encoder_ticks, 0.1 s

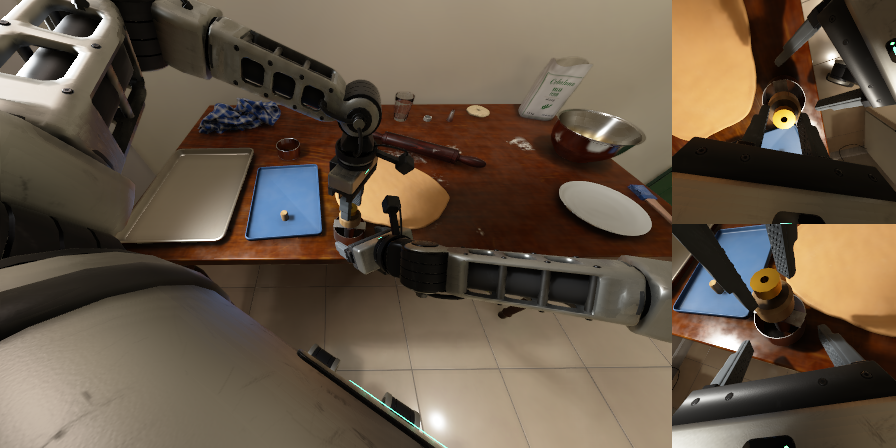R joints 76 12 -110 108 -160 46 -108, 382 138 804, 42 63 -66, 83 -56 0, 91. L joints 108 43 -120 112 -83 69 154, 407 177 864, 0 0 -100, -100 0 0, 40. Torso joints 357. Head 30 52. Camera 105 38 1223, 53 31 -78, 51 -86 0
2908,2181,795,3280,230,2577,823,91,3278,2533,683,3317,1098,2835,3803,40,357,2394,2636

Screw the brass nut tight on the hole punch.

2900,2141,796,3212,243,2551,812,91,3278,2532,682,3316,1099,2835,3918,40,357,2392,2636
